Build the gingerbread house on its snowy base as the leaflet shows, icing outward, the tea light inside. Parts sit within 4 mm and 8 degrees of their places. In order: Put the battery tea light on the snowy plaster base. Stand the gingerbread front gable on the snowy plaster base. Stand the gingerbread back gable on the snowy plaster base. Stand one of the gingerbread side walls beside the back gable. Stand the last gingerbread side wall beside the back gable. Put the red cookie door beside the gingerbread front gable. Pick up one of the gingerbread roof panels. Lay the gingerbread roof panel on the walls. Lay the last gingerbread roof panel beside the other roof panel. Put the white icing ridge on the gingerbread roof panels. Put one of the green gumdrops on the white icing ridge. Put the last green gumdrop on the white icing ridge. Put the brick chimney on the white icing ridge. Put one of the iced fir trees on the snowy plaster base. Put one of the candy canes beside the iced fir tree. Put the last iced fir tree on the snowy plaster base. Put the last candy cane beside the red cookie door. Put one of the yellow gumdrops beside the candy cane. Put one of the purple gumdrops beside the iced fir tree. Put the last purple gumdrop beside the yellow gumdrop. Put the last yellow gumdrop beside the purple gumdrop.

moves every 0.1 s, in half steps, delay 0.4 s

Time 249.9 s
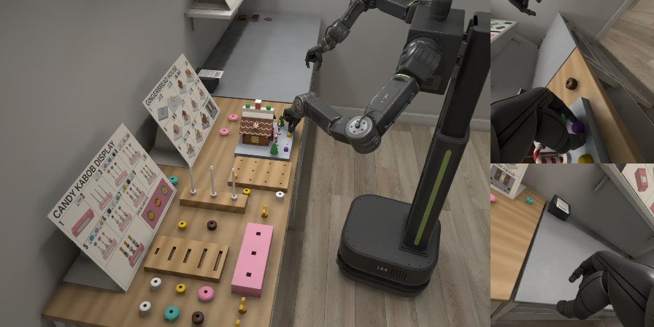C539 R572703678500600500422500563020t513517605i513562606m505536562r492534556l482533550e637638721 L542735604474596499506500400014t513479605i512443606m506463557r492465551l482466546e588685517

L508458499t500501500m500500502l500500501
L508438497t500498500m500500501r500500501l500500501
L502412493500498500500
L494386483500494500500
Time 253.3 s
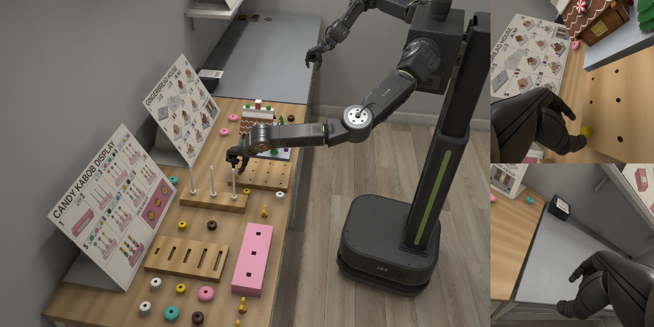C539 R572703678500600500422500563020t513517605i513562606m505536562r492534556l482533550e637638721 L488729531478597486555500416016t513480604i513441605m505464562r492467555l482467550e582674516

L497522497500500500500
L499518498
L499510498
L503504501
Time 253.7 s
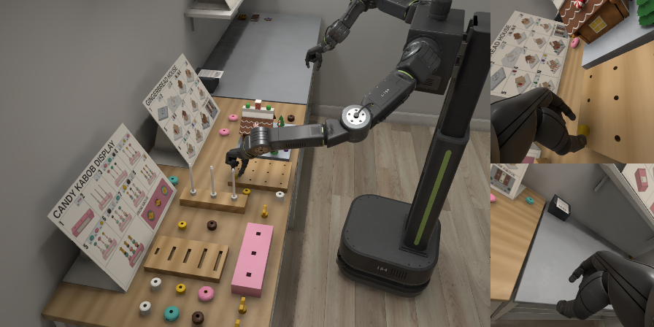C539 R572703678500600500422500563020t513517605i513562606m505536562r492534556l482533550e637638721 L488731531479597486555500417016t513480604i513441605m505464562r492467555l482467550e581675518

hold
hold
hold
hold
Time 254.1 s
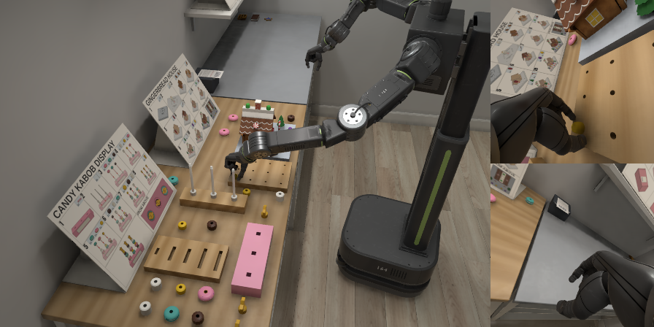C539 R572703678500600500422500563020t513517605i513562606m505536562r492534556l482533550e637638721 L487735530479597486555500417016t513480604i513441605m505464562r492467555l482467550e579676521

hold
L504496501
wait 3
Lt500496500i500505500
Li501510500
Lt500496500i500507500
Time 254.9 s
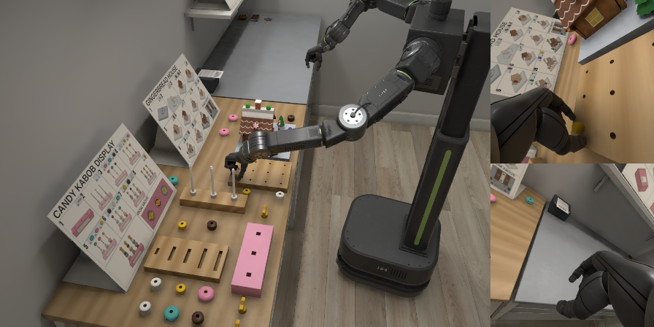C539 R572703678500600500422500563020t513517605i513562606m505536562r492534556l482533550e637638721 L487735530479597486555500417016t513480604i513441605m505464562r492467555l482467550e579676521

Lt500496500i500505500
Lt500496500
Lt500499500
Lt500496499i501506498m500500499r500499500
Lt501491497i502511496m500500497r500500498l500500498
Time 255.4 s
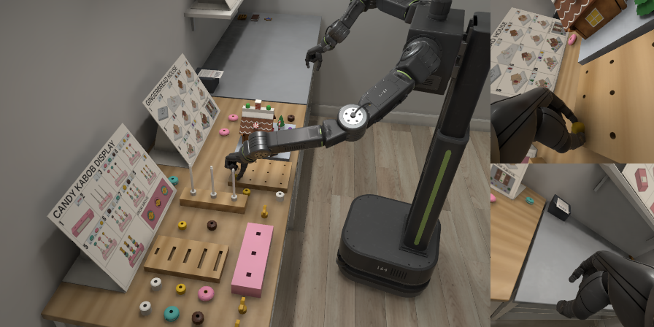C539 R572703678500600500422500563020t513517605i513562606m505536562r492534556l482533550e637638721 L487735530479597486555500417008t513476604i513448605m505464562r492467555l482467550e579676521

Lt501489496i502512496l501500498
Li502510496m500500497r500500497
L504490501t501488497i502511497m500500497l501499498
L504478501r500500498
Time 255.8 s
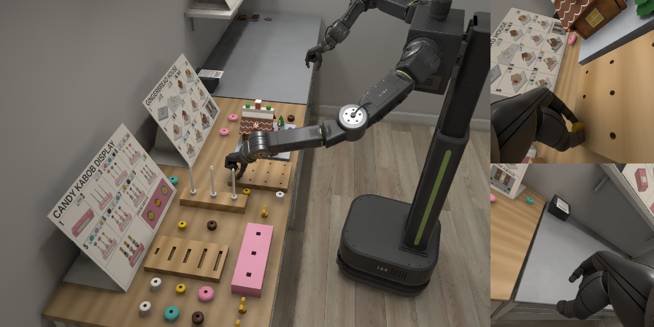C539 R572703678500600500422500563020t513517605i513562606m505536562r492534556l482533550e637638721 L487735530479597486555500417007t513475605i513449605m505464562r492467555l482467550e579676521

L504464501i501511496m500500497r500500498l500500498
L506456504
L515444514500502500500m500500497r500500498l500500498
L534432533500504500500
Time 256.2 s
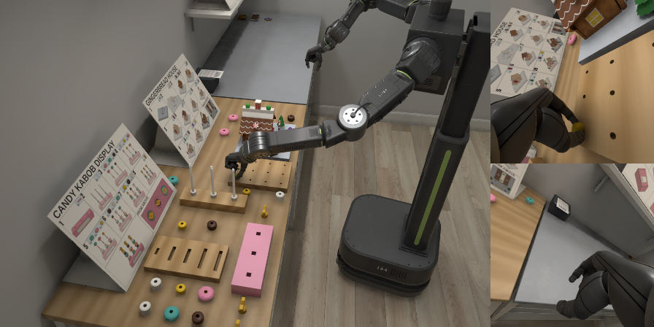C539 R572703678500600500422500563020t513517605i513562606m505536562r492534556l482533550e637638721 L487735530479597486555500417005t513474604i514450605m505463558r492466552l483467547e579676521

L557420554500508500500
L579416574502512499500m500499499r499499498l500499499
L593418591502514499500
L600424599502516499500
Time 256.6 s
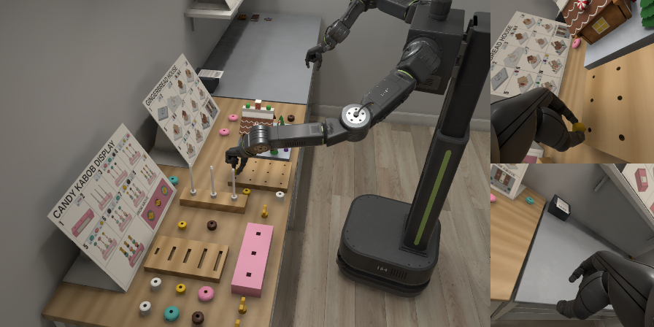C539 R572703678500600500422500563020t513517605i513562606m505536562r492534556l482533550e637638721 L488728531479597486555500417005t513474604i513450605m506463555r492467550l482467545e581673517

L604434604502516499500
L606446605502516499500t502488496m500500499r500499499l500499499
L609464608502516499500
L612482610502518499500
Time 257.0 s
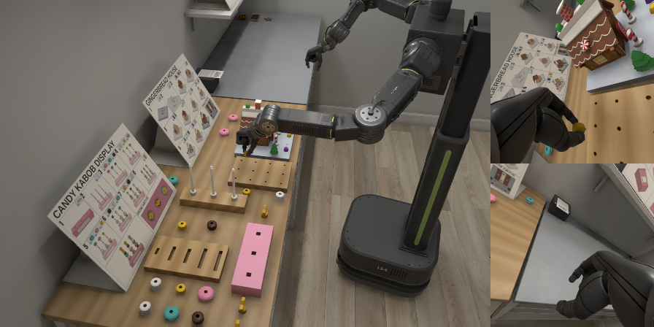C539 R572703678500600500422500563020t513517605i513562606m505536562r492534556l482533550e637638721 L499715541477596487550500414006t513474604i513450605m506463553r492466548l482466544e589666505

L609512606502516499500
L600546599502516499500
L581582580502512499500
L556606557502510499500
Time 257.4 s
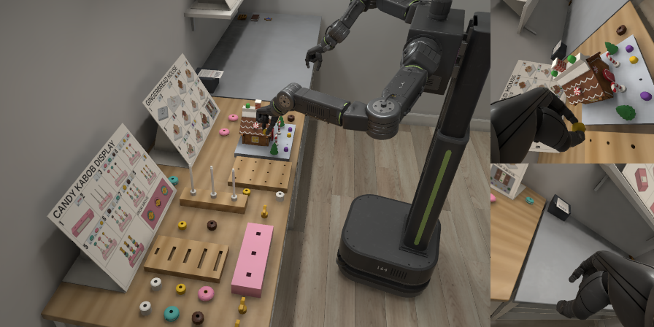C539 R572703678500600500422500563020t513517605i513562606m505536562r492534556l482533550e637638721 L516705559476596489543500409006t513474604i513450605m506462553r492465547l482465543e594658498

L534608533
L518592515
L508562506500502500500
L504532501
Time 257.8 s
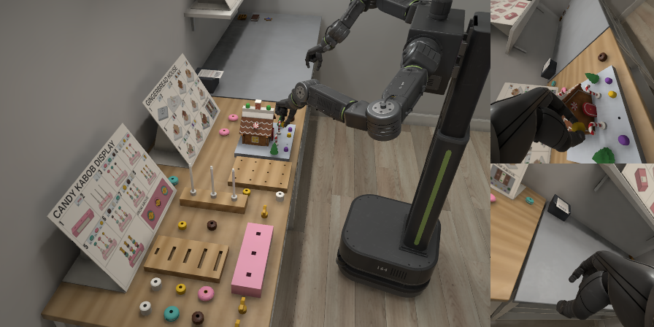C539 R572703678500600500422500563020t513517605i513562606m505536562r492534556l482533550e637638721 L533711576475596491534500406006t513474604i513450605m506462552r492465547l482465543e595660498

hold
hold
hold
hold
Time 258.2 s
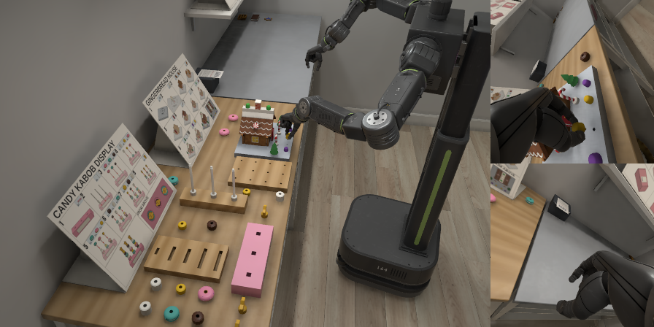C539 R572703678500600500422500563020t513517605i513562606m505536562r492534556l482533550e637638721 L537728580475597492532500405006t513474604i513450605m506462552r492465547l482465543e595669501

L501502504497500497500
L500506506494500496500
L500510506494500496500
L499512503
L500512500
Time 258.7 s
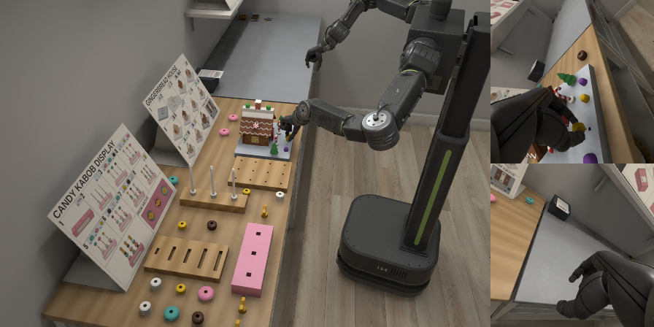C539 R572703678500600500422500563020t513517605i513562606m505536562r492534556l482533550e637638721 L537729580475597492531500405006t513474604i513450605m506462552r492465547l482465543e595670501

L502510499
L503508501
L503510501
L503510501
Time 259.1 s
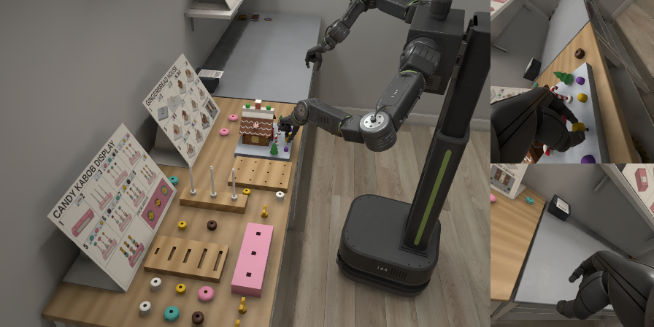C539 R572703678500600500422500563020t513517605i513562606m505536562r492534556l482533550e637638721 L537731581477597489531497405006t513474604i513450605m506462552r492465547l482465543e594672503

L502512499
hold
hold
hold
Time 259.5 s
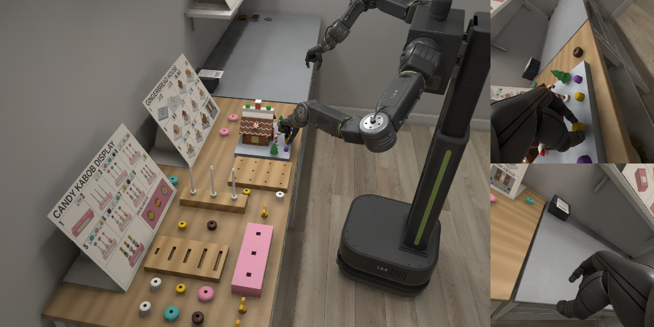C539 R572703678500600500422500563020t513517605i513562606m505536562r492534556l482533550e637638721 L537733581477597489531497405006t513474604i513450605m506462552r492465547l482465543e594673504

hold
L503500501t500494498i501506498r500499500
Lt500499500i500501500r500499500
Lt500501500i500499500r500501500
Lt500501500i500498500r500501500
Lt500502500i500498500
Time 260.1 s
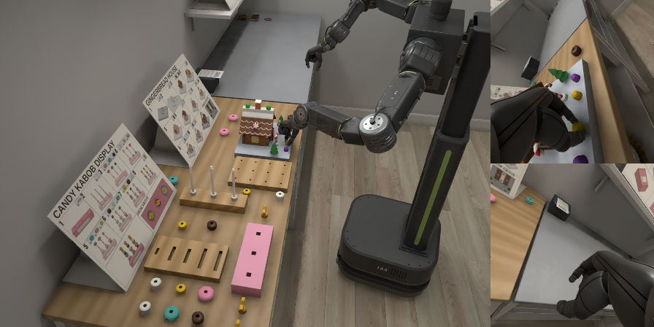C539 R572703678500600500422500563020t513517605i513562606m505536562r492534556l482533550e637638721 L537735580477597489531497405006t513474604i513450605m506462552r492465547l482465543e595674504

Lt501502500i500497500
Lt500504500i499493500m500500502r500500502l500501501
Li500492500m500501506r500501503l500502505
Li499492500m500500506r500501506l500501504
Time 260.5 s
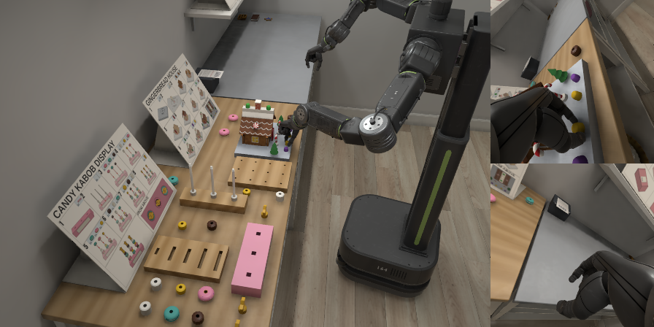C539 R572703678500600500422500563020t513517605i513562606m505536562r492534556l482533550e637638721 L537735581477597489531497405009t513476604i513448605m506462552r492465547l482465543e595674504

L503500501m500500505
Lm500500505l500500501
Lr500500503l501501503
L502500499r500500502l500500501
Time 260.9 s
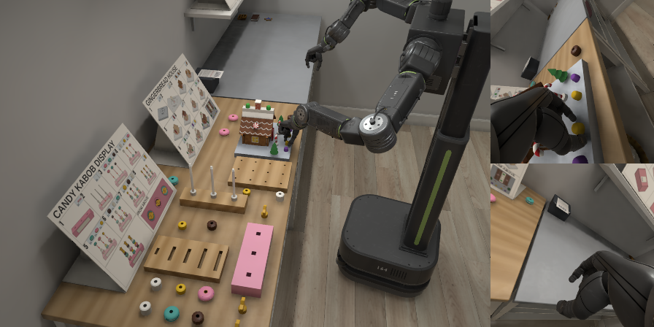C539 R572703678500600500422500563020t513517605i513562606m505536562r492534556l482533550e637638721 L537735580477597489531497405015t513480604i513442605m506463556r492466550l482467546e595674504

Ll500500501
Li501500501l500500501
hold
L503494501t500507500i501492500
L507482502t500512500i501485499
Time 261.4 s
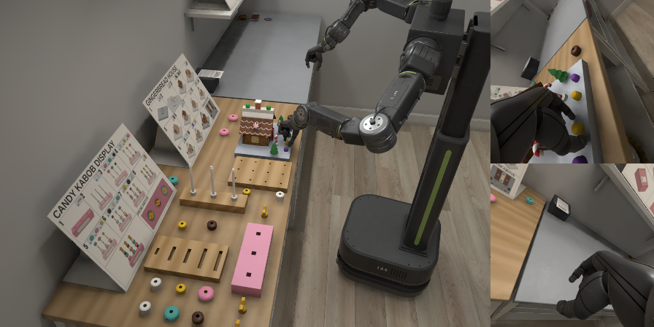C539 R572703678500600500422500563020t513517605i513562606m505536562r492534556l482533550e637638721 L537735581477597489531497405017t513481604i512439605m506463562r492467555l482467548e595674504

L515464506499504498500i501484499
L525446506501510496500i500495500e494464487
L547430507502522489500i499502500
L572416505504536482500
L592410504505548473500
L603412505507556470500i500501500
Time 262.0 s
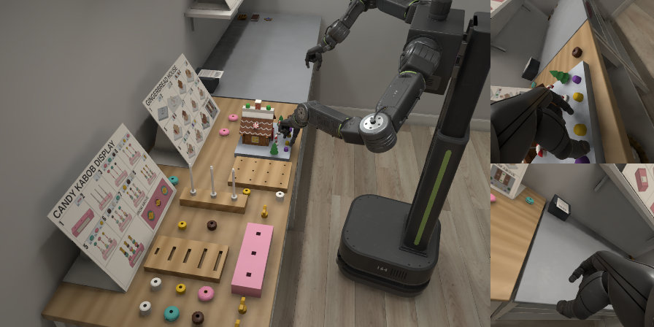C539 R572703678500600500422500563020t513517605i513562606m505536562r492534556l482533550e637638721 L537733581477597489531497405033t513490604i513426605m506463562r492466555l482467550e595673503

L595426505507552470500
L578444505507544477500
L552464503505530484500
L530480500
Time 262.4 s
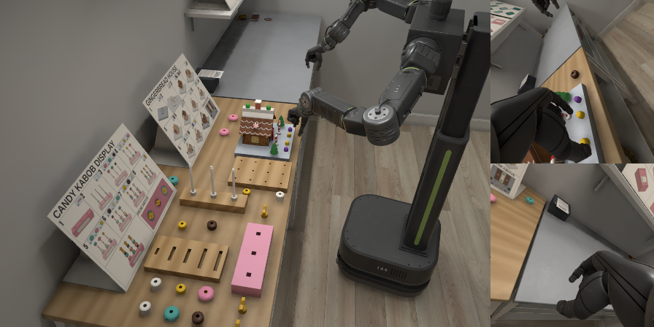C539 R572703678500600500422500563020t513517605i513562606m505536562r492534556l482533550e637638721 L548720582485599494514496401035t513493604i513428605m506463562r492466555l482467550e595663499

L513492500
hold
hold
hold
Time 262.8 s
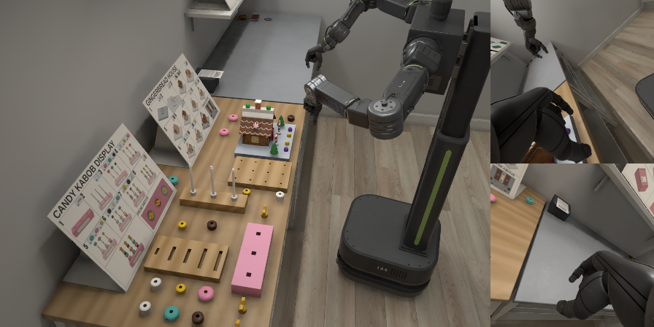C539 R572703678500600500422500563020t513517605i513562606m505536562r492534556l482533550e637638721 L562709583498600500487500401035t513493604i513428605m506463562r492466555l482467550e595657497

hold
hold
hold
hold
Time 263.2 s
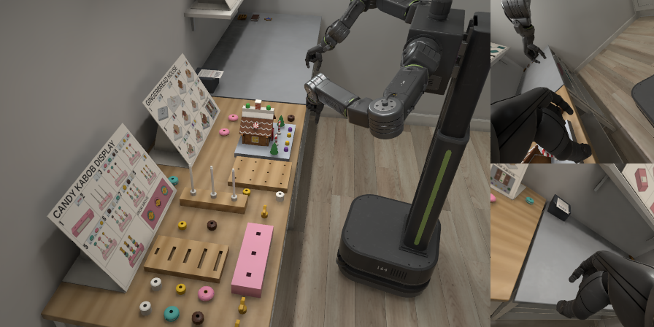C539 R572703678500600500422500563020t513517605i513562606m505536562r492534556l482533550e637638721 L563708582499600500484500401035t513493604i513428605m506463562r492466555l482467550e595657497

hold
hold
hold
hold
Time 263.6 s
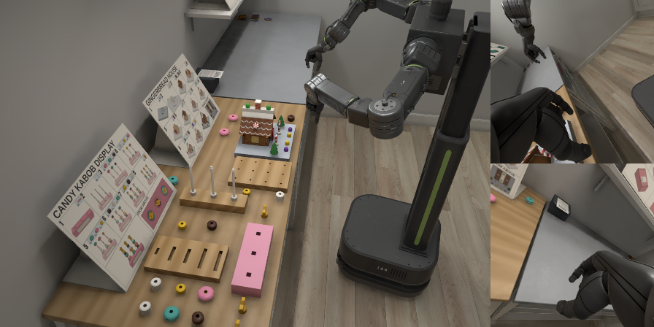C539 R572703678500600500422500563020t513517605i513562606m505536562r492534556l482533550e637638721 L563708582500600500484500401035t513493604i513428605m506463562r492466555l482467550e595657497

hold
hold
hold
hold
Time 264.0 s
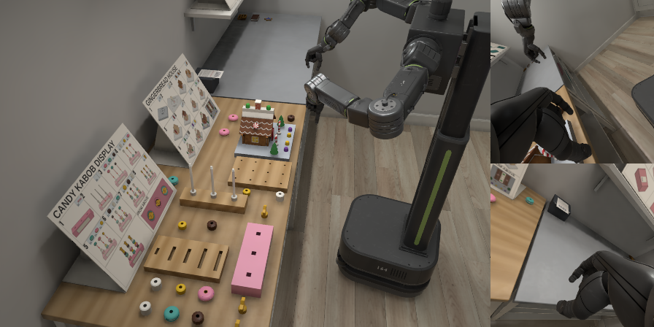C539 R572703678500600500422500563020t513517605i513562606m505536562r492534556l482533550e637638721 L563708582500600500484500401035t513493604i513428605m506463562r492466555l482467550e595657497

done
